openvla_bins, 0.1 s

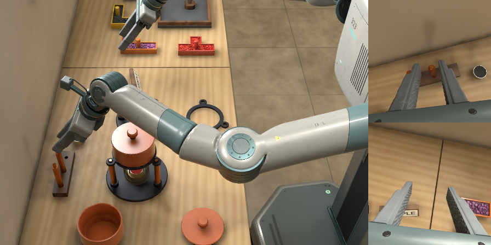R -202 -275 1591, -58 58 57, -5 -73 68, 64. L -327 51 1270, -60 50 63, 11 -73 68, 34. Base. Camera 1122, 1 -68 -73

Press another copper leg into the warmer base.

128 128 128 128 128 128 128 126 132 134 128 128 128 67 128 128 128
